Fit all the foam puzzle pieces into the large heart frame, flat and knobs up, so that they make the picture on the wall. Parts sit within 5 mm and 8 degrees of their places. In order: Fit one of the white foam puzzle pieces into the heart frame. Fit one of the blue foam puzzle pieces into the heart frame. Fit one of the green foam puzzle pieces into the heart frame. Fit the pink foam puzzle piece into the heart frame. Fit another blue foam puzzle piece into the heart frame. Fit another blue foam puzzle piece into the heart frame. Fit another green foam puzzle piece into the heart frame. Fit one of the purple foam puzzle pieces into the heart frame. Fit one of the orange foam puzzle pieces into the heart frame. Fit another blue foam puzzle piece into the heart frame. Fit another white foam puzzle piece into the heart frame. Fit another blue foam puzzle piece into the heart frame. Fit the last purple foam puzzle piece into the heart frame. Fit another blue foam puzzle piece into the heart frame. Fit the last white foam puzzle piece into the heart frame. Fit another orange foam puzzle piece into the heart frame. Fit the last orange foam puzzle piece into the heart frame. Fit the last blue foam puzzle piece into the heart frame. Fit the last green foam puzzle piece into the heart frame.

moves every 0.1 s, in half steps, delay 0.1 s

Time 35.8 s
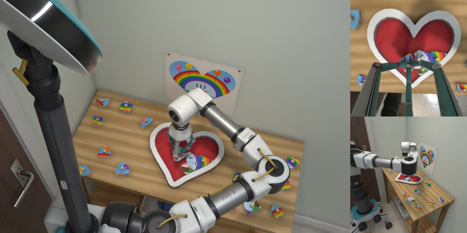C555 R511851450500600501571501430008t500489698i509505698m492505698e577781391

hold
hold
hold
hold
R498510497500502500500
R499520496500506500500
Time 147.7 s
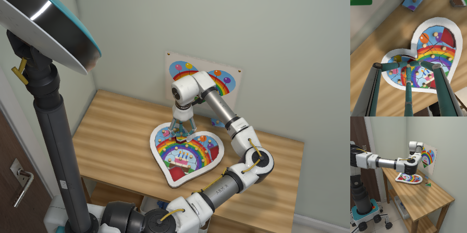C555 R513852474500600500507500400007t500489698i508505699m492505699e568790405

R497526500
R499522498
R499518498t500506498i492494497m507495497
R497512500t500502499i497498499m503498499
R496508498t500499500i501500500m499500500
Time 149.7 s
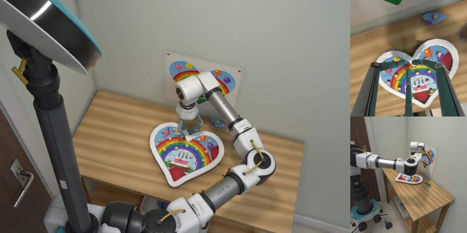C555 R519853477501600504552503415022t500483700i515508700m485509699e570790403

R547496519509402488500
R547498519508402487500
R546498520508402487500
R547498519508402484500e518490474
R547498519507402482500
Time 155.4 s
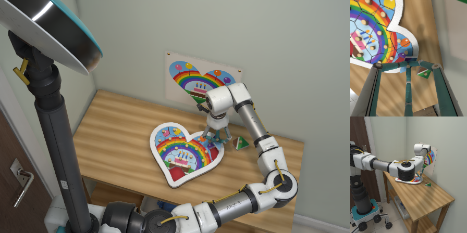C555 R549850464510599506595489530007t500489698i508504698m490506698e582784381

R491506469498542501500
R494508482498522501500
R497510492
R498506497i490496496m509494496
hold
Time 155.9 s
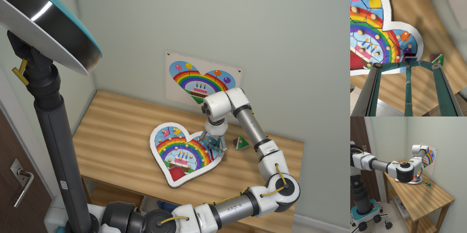C555 R548852457510599501599490499007t500489698i508504698m490506698e583784378

hold
hold
R496508505500502500500
R496518508500504500500
R496524508
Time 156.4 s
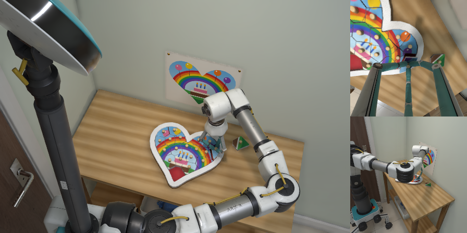C555 R548853458510600501600490499007t500489698i507504698m490505698e583785378

R495524504
R497520500502502499500
R497518500t500505498i493497497m508496497
R499512498t500502499i498499499m503499499
Rt500499500i501500500m499500500
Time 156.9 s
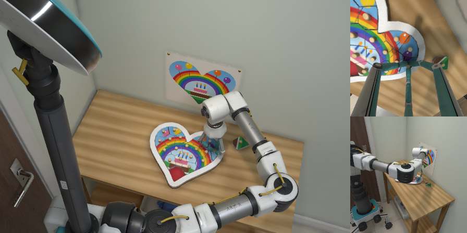C555 R548859459510599501599490497008t500489698i508504698m490506698e582786380

Ri501501500m499500500
R496494498t500498500i501501500m498501500
Rt500497500i502501500m498501500
hold
Ri504502500
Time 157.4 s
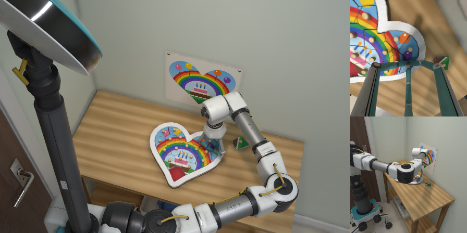C555 R547859458510599501599490497014t500486698i510506698m487507699e582787379

R499496498t500498501i504502501m499501501
Rt500498501i503502501
Rt500498501m499501501
hold
R496488498t500496500i503502500m497502500
R494472499
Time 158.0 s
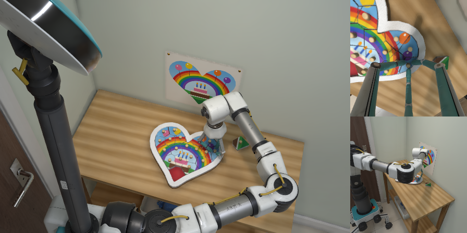C555 R548859458510599501599490497021t500483699i514508699m485509700e582787379

R504464502t500501500i500501500m500500499
R522468509498500501500i498499500m502499500
R553480523496500505500
R585488536495500506500
R606494547493500508500
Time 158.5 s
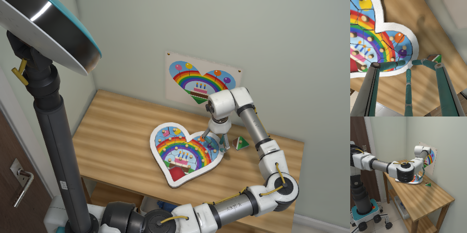C555 R553853461508600500600492497021t500483699i515509699m485509700e582785379

R615498548493500508500
R598502543495498506500
R573506530
R542510516
R519510505500500500500
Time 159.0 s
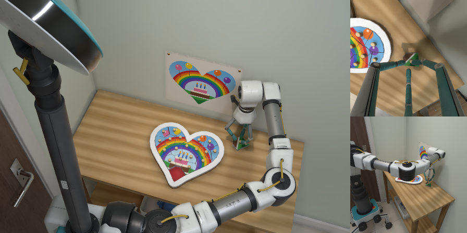C555 R574854470503600495600497498021t500483699i515509699m485509700e581785384

R506508501
hold
hold
R496496498502500499500
hold
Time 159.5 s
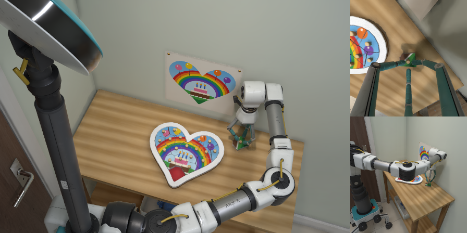C555 R576856470502600495600497498021t500483699i515509699m485509700e580786384

R499498498
R497506500t500501500
R496518501
R493528500i499499500m502499500
R496528498t500504499i494496498m507496498
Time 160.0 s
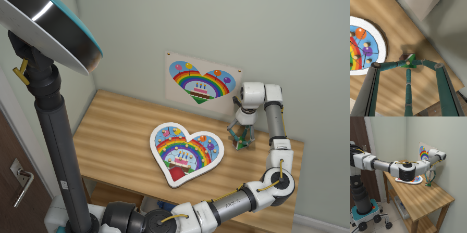C555 R575858471503600496600497498021t500484699i515509699m485509700e580787384

R498522497t500502500i499499500m502499500
Rt500504500i497498500m504498500
Rt500503501i498499501m503498501
Rt500504500m503498500
Rt500501499i498499499m502498499
Rt500505498i493496497m507495497
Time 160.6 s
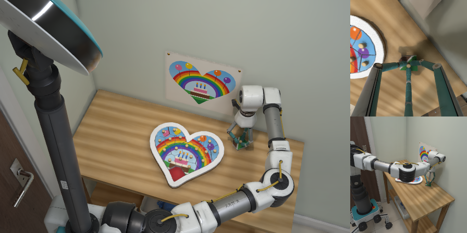C555 R575862471503600496600497498010t500488700i511506700m491506700e580788384

Rt500509496i488494495m512493494
Ri489494496
R497486500t500508497i490494496m511494495
R497464500
R491446494500506500500
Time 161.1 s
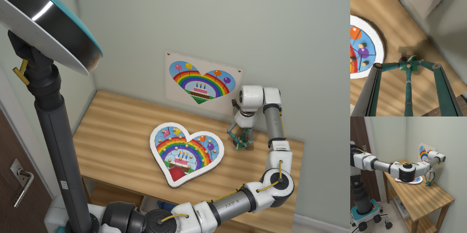C555 R575862470503600496600497498008t500490698i509505699m492505699e580788384

R478438487500514500500e504476495
R455448474500530500500
R431460462500546500500
R407474447500564500500
R392484437500576500500
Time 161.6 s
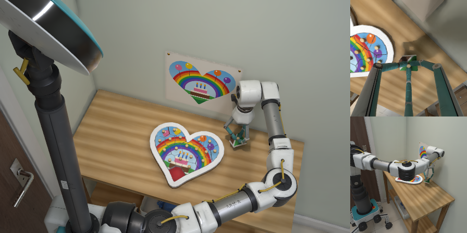C555 R569851467502600496598497483008t500490698i510505699m492505699e581784382

R380492431500584500500
R376496429498588501500
R376498429498588501500
R374498427500588503500
R376498429500588500500
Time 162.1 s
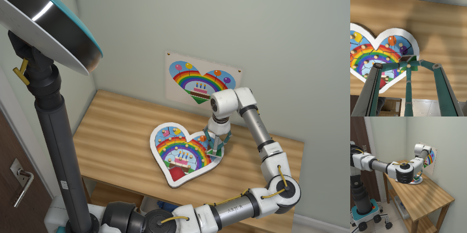C555 R544849453500600496570497429008t500490698i510505699m492505699e583785377

R374496427500590500500e498500507
R382498431498584501500e495498514
R396502439500576503500
R417504450500560503500
R438506464498544501500
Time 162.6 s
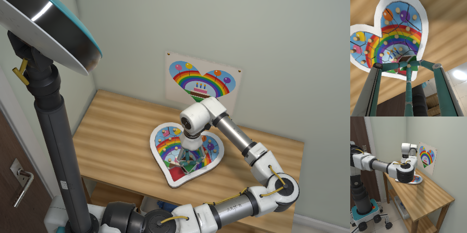C555 R517850438498600498513498401008t500490698i510505699m492505699e583785379

R461508479498526501500
R482510489
R494508495500504500500
R498504497500502500500
Rt500507498i489493495m510493496
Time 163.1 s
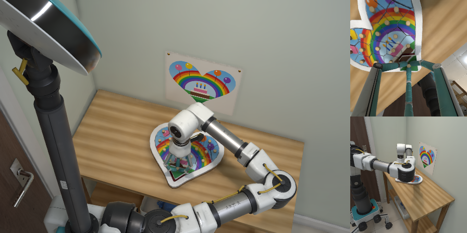C555 R509852434497600498493498400008t500490698i510505699m492505699e581787382

hold
hold
R497508502500502500500
R495518504500504500500
R495526504
